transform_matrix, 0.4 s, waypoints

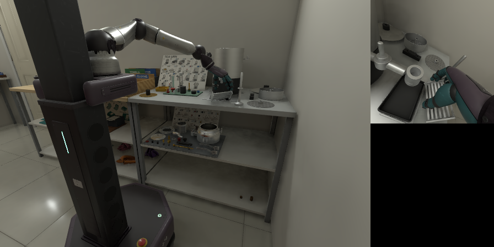R 546 -379 863, 21 -6 -98, -2 -100 6, 63, tips 14 12 128, 21 87 128, 4 94 125, -26 113 116, -29 95 107. Base. Camera -481 -579 1044, 86 36 -37, 39 -92 -2
matrix: 0.978 -0.020 0.206 0.546 -0.008 -0.998 -0.058 -0.379 0.206 0.055 -0.977 0.863; gripper: 0.063; thumb: 0.014 0.012 0.128; index: 0.021 0.087 0.128; middle: 0.004 0.094 0.125; ring: -0.026 0.113 0.116; little: -0.029 0.095 0.107
base: 0.000 0.000 0.000

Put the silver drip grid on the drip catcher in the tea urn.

matrix: 0.974 0.020 0.225 0.579 0.024 -1.000 -0.014 -0.370 0.225 0.019 -0.974 0.841; gripper: 0.056; thumb: 0.015 0.010 0.126; index: 0.021 0.086 0.126; middle: 0.004 0.087 0.125; ring: -0.013 0.089 0.122; little: -0.028 0.088 0.109
base: 0.001 0.000 0.005
